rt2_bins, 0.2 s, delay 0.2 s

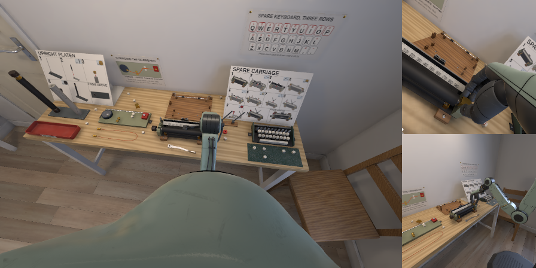R 553 51 86, 0 2 -100, 100 2 1, 16, tips 20 37 148, 30 72 150, 9 72 149, -14 51 67. Base. Camera 100 11 757, 54 8 -84, 15 -99 0

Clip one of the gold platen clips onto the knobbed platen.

0 128 128 128 128 128 128 212 128 127 128 128 129 128 128 128 128 128 128 128 128 128 128
